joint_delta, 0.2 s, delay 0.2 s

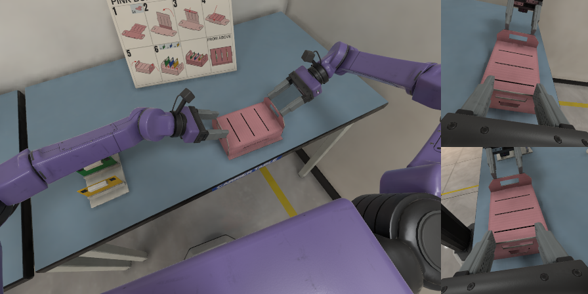R joints 107 73 48 80 133 92 -138, 476 -352 100, -5 84 -53, 100 6 0, 64. L joints 76 26 84 98 99 27 -41, 463 -145 99, 5 -87 -49, -100 -6 0, 64. Torso joints 736. Base. Head -20 60. Camera 109 -24 615, 47 -17 -87, -34 -94 0

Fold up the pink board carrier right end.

R508530506632530347627500 L460585548524567591326500 T499 B500500500
